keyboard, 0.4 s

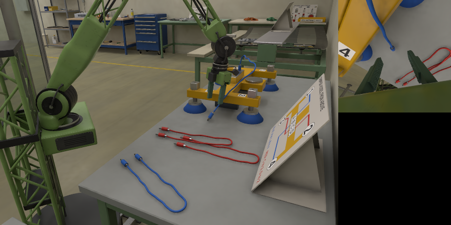R 190 428 1095, -11 99 1, 50 6 -86, 64. Base. Camera 533, -1 40 91, 100 4 0

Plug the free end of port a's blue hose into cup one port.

> f4
